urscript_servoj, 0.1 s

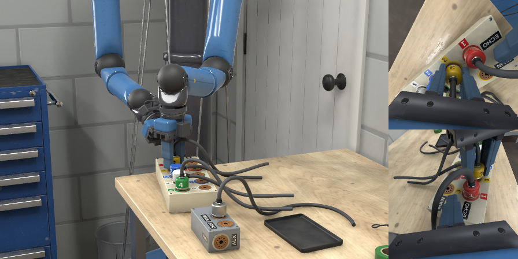R joints -44 -3 90 22 -30 154, 429 174 70, 49 72 -50, 83 -56 1, 0. L joints -2 14 89 0 -104 71, 519 199 74, 0 0 -100, -93 36 0, 30. Torso joints 754. Camera 2011 808 608, -90 -33 -27, -35 94 0
servoj([-0.7598, -0.0448, 1.5638, 0.3796, -0.5167, 2.6923]) # right
rq_move(255) # right
servoj([-0.0345, 0.2516, 1.5575, -0.0009, -1.8135, 1.2408]) # left
rq_move(173) # left
set_torso([0.754])

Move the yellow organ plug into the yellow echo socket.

servoj([-0.7565, -0.0232, 1.5010, 0.3692, -0.5450, 2.6973]) # right
rq_move(252) # right
servoj([-0.0282, 0.2576, 1.5004, 0.0023, -1.7680, 1.2356]) # left
rq_move(213) # left
set_torso([0.752])
